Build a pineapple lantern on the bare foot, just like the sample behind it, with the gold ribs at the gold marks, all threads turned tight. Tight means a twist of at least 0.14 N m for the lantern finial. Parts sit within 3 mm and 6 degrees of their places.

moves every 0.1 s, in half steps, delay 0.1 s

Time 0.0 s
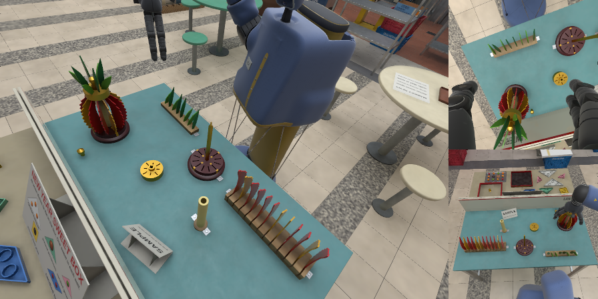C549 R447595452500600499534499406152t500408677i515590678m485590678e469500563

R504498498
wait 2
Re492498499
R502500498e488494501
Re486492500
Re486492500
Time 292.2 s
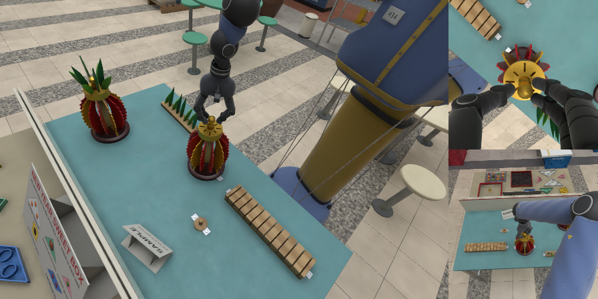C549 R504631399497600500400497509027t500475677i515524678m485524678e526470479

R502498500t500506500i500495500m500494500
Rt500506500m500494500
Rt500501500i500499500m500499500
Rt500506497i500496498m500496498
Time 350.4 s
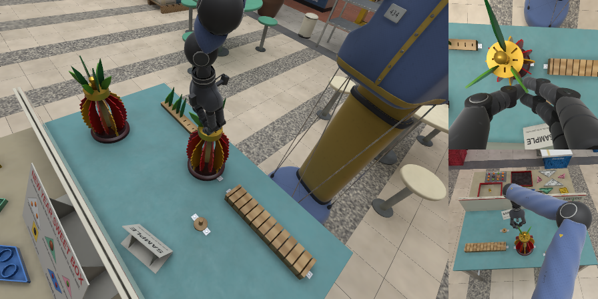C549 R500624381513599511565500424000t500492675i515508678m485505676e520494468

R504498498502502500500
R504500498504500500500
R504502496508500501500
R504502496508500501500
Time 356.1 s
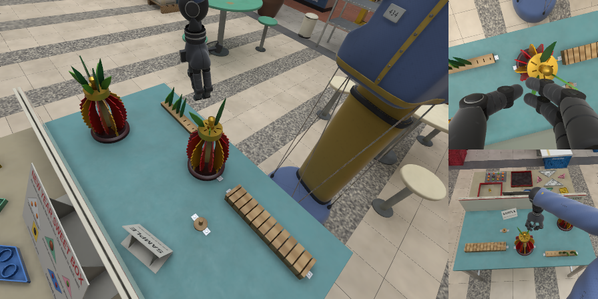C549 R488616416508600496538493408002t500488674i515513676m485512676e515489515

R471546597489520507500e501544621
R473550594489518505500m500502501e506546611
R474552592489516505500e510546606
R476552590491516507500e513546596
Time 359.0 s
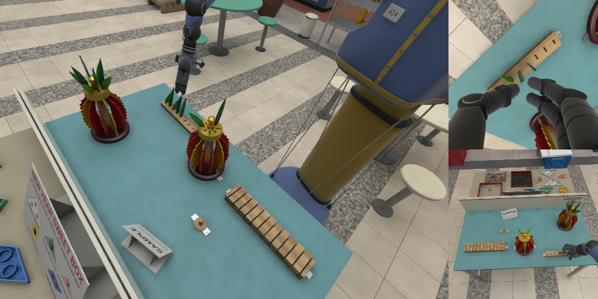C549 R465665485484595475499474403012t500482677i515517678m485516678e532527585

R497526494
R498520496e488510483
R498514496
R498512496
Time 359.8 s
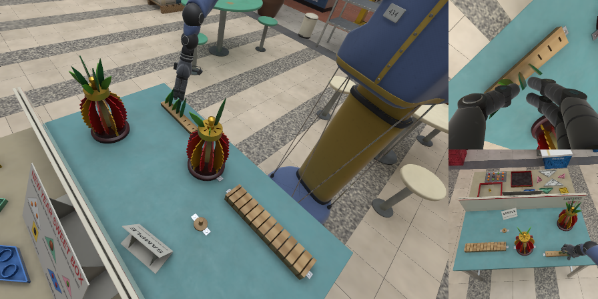C549 R463674483484595475499474403012t500482677i515517678m485516678e529531579

hold
R504496498
hold
Rt500505500i500495500m500495500
hold
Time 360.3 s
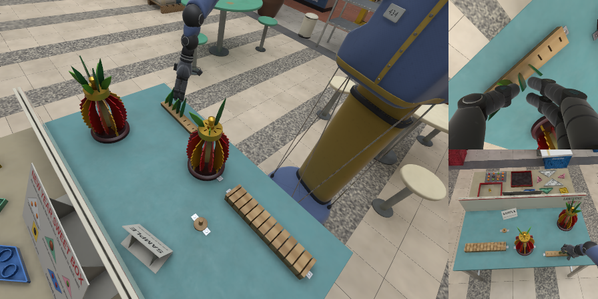C549 R463674483484595475499474403011t500483677i515516678m485516678e529531580

Rt500505500i500495500m500495500
Rt500505500i500495500m500495500
Rt500505500i500495500m500495500
Rt500502499i500498499m500498499
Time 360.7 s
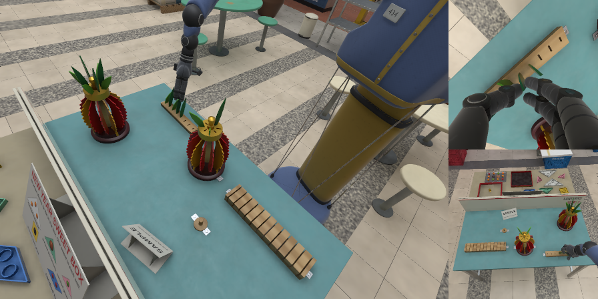C549 R463674483484595475499474403000t500489677i515511678m485510678e529531580

R502490498t500505498i500496498m500496498
R502478498t500508496i500493497m500495497
R502458500t500509496m500494498
R504436500i500492497
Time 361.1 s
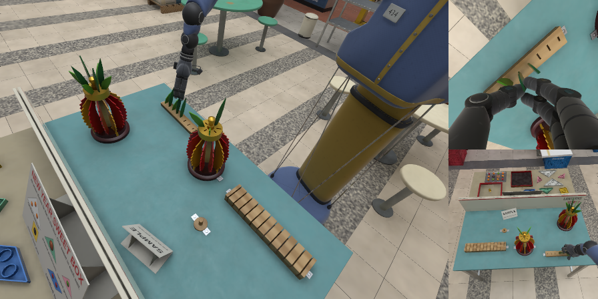C549 R463670483484595475499474403000t500492675i515509678m485506676e530529581

R502412498
R502390498e512450517
R500374498
R502370498
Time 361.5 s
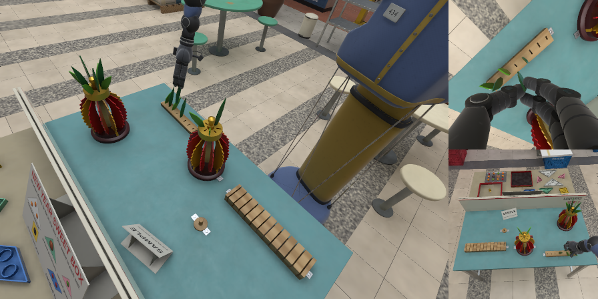C549 R463648483483595474499474403000t500492675i515509678m485505677e534520586

R502372500e516456518
R502372498e515452514
R500370498e513454510
R502370498e510458503
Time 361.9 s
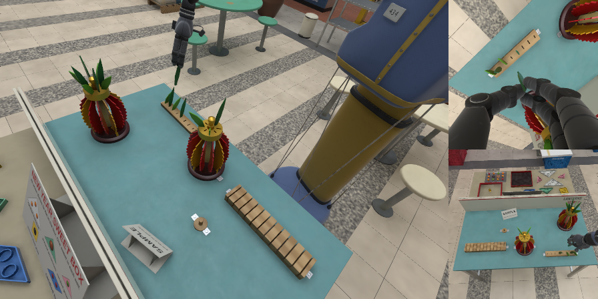C549 R463622483483595474499474404000t500492675i515509678m485505677e538510591

R505372489502490498500e506458499
R511376471502474498500e496454481
R518394448502452498500e484450462
R525426424502430498500e470454440
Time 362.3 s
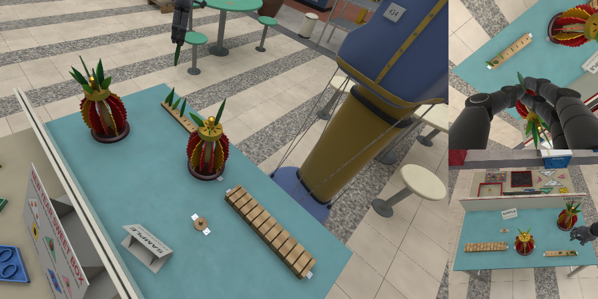C549 R465597477488595472517474405000t500492675i515509678m485505677e538500588

R528460409502414498500i500492497e459460421
R529482403502408498500e451464402
R531492403502408498500e450464390
R533496403500410498500e451464376
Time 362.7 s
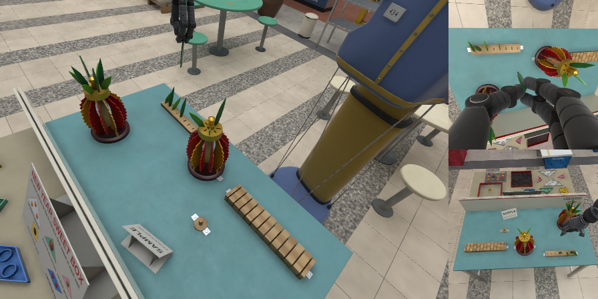C549 R470592460506596472565475428000t500492675i515508678m485505677e531493575

R535496403500410498500e457462366
R533496407500412498500
R532496409502416500500
R530496411502418500500
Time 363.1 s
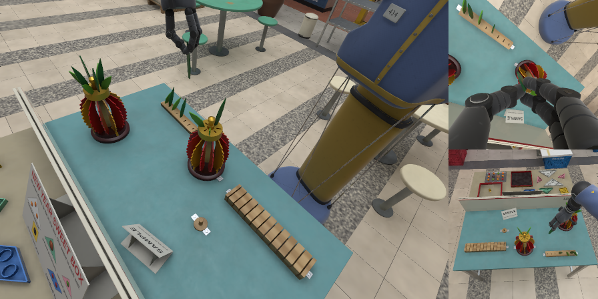C549 R476592440523596482595474483000t500492675i515508678m485505677e522485548

R532496413502420500500
R532498415502422500500
R532498415502420500500
R531498417502422502500
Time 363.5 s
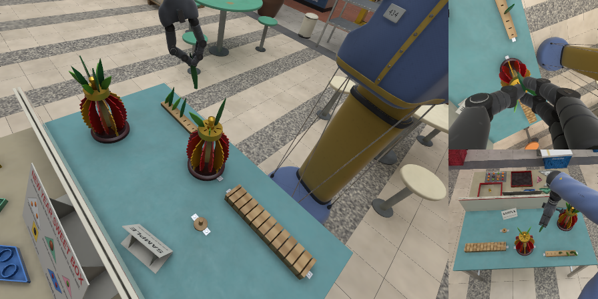C549 R482592422529596498588474539000t500492675i515508678m485505677e520476515

R532496415500422502500
R534498413500420502500e529482348
R534500411500416502500
R534514411502416502500
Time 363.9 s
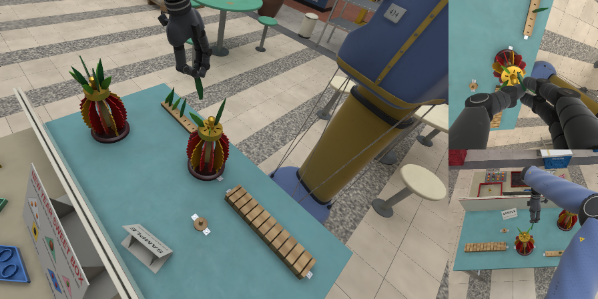C549 R489592404524596515551474582000t500492675i515508678m485505677e525469484

R533532417502422502500
R529552437500440502500
R521570474500470502500
R514576504
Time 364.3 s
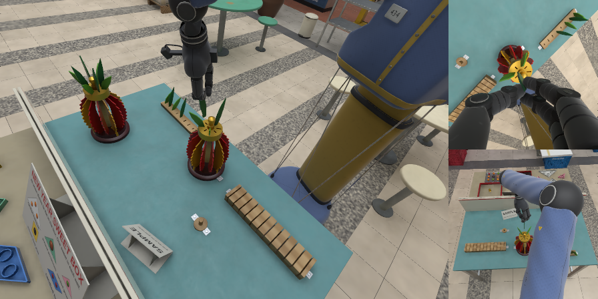C549 R494600389513596525506474596000t500492675i515508678m485505677e533468458

R512568515498500500500
R511544511e477542511
R510520503
hold
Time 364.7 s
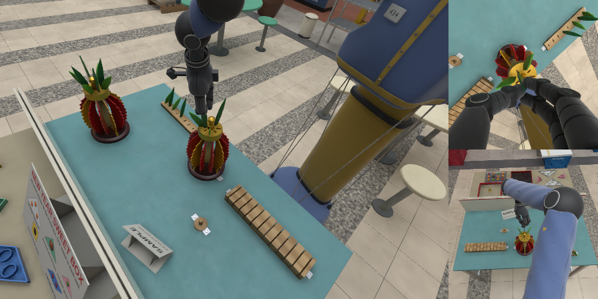C549 R496613391513596525505474596000t500492675i515508678m485505677e529477458

R506496497
hold
hold
hold
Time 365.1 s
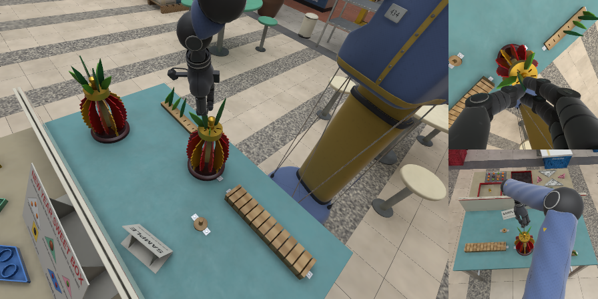C549 R496613390513596525505474596000t500492675i515508678m485505677e529477459

hold
hold
R504498500
hold
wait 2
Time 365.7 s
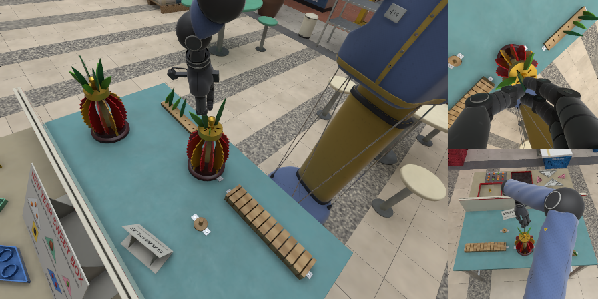C549 R496613391513596525505474596000t500492675i515508678m485505677e529477459

R502502500
R500506500
R502506500500502500500
R504504498
R504502498
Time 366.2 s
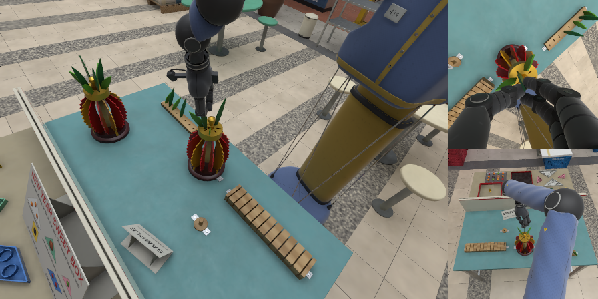C549 R496615391513596525505474596000t500492675i515508678m485505677e528478459

hold
R502500500t500506497i500491496
R504502500
R504504500
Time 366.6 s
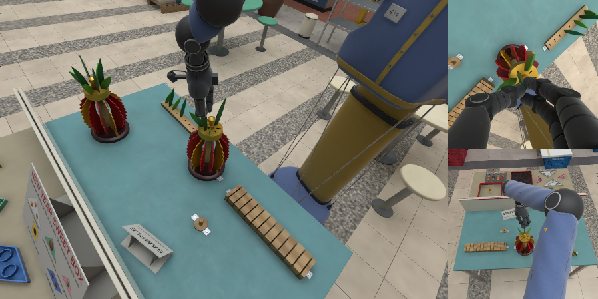C549 R496615391513596525506474596000t500492675i515508678m485505677e528479459

R502504498
hold
hold
hold
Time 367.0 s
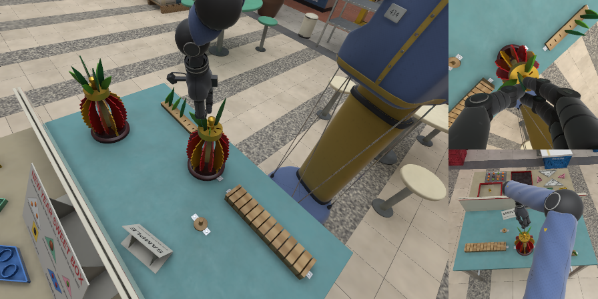C549 R495617391513596525506474596000t500492675i515508678m485505676e528480459

R506502499500500504500
R506506499
R506508499500498504500
R504506498
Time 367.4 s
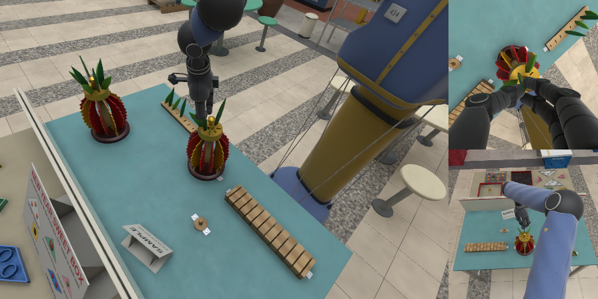C549 R496618391512596525506474596000t500492675i515508678m485505676e528480459

hold
R504500498
hold
hold
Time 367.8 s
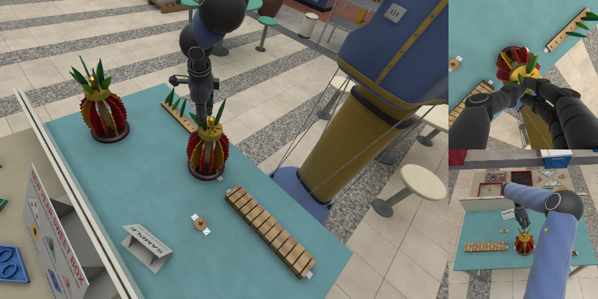C549 R496619391511596525506475597000t500492675i515508678m485505676e528480459

Rt500496499i500503500m500503500
hold
Rt500496499
Rt500496499i500503499m500504500
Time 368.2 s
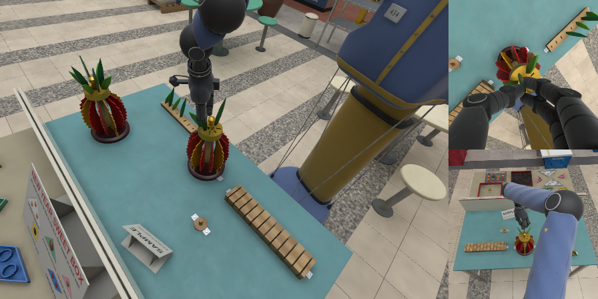C549 R496619391511596525506475597000t500489675i515510677m485506676e527480459

Rt500494501i500503499m500504500
Rt500494502i500504500m500505501
Rt500495502i500506501m500505501
Rm500506501
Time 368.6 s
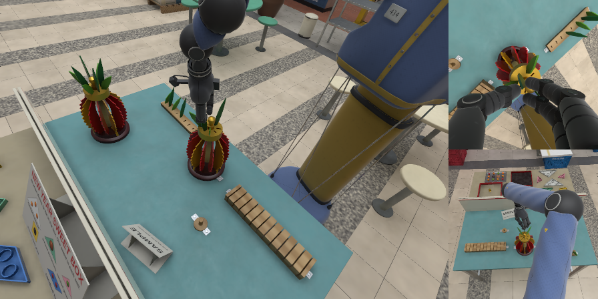C549 R496619391511596525506475597006t500484675i515513677m485511677e527480459

Rt500498501i500504501m500505501
Rm500505501
hold
hold
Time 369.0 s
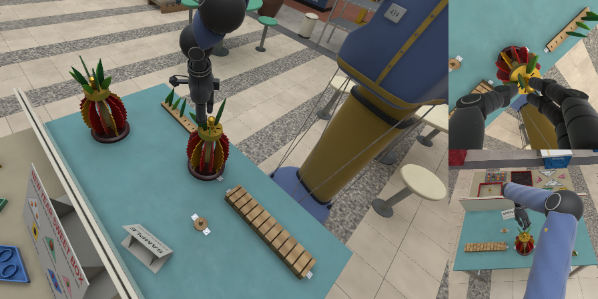C549 R496619391511596525506475597015t500480677i515518678m485517678e527480459

R498476496t500502500i500499500m500499500
R495452491t500505498i500497499m500496499
R495432491t500502500i500499500m500499500
R496426502
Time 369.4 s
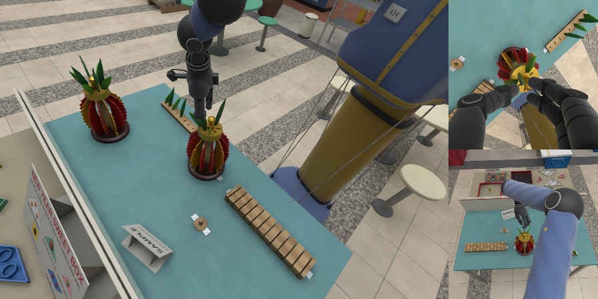C549 R495613390510596524506475597011t500483676i515517678m485516678e529478459

R490430537498500504500
R479446578493500507500t500499500
R472470610491500509500
R469494619489500507500e478482626
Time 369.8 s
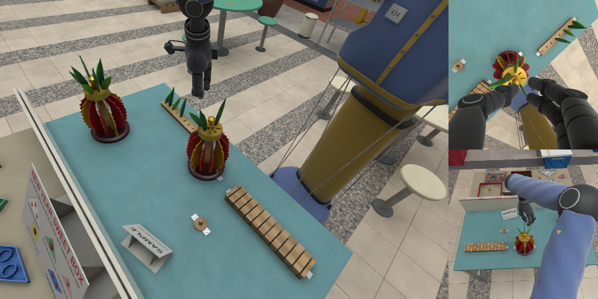C549 R490600404506598520507479598012t500482677i515517678m485517678e528466478

R471518614491500507500
R474534604491500507500
R477550594493498507500e465556617
R478560588493498507500e456594626
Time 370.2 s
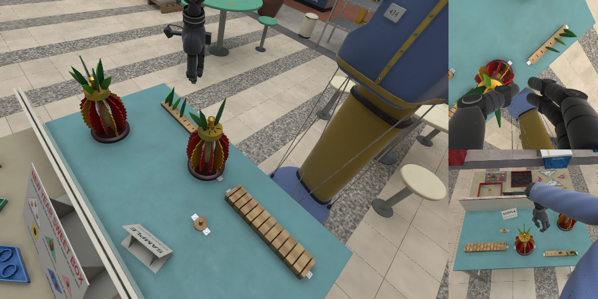C549 R484606425501599514507486599013t500482676i515517678m485517678e525466497

R479568584493500505500e458612622
R479572582495500506500e473592602
R481572578495500506500e487568583
R484570575495498508500e490578587
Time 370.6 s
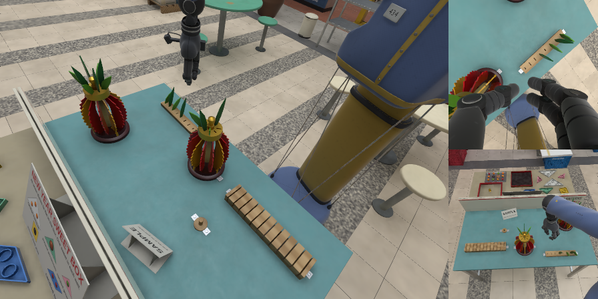C549 R478623445497600510507491599013t500482676i515517678m485517678e517487527

R483570577495498508500e496578592
R481572578493500505500e500580587
R479574578493500505500e506580589
R479574580493498505500e511578586
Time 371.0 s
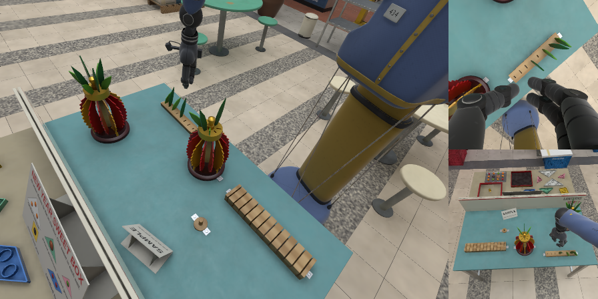C549 R474637460494600506507494600013t500482676i515517678m485517678e517499541

R481572578493498507500e515580582
R481572576493500507500e519578581
R481572576493500505500e521564569
R481572576493498505500e525562567
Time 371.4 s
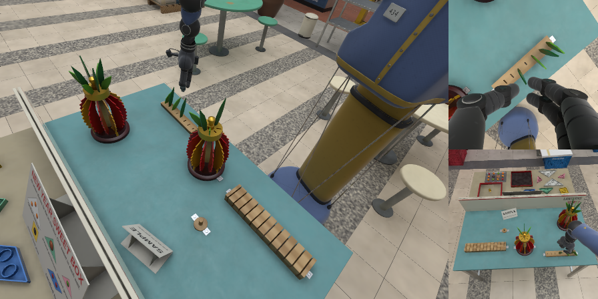C549 R468656479490600501506499600013t500482676i515517678m485517678e521518562

R482570570495498508500e525570563
R483568562495500508500
R488566539496500504500
R496560516
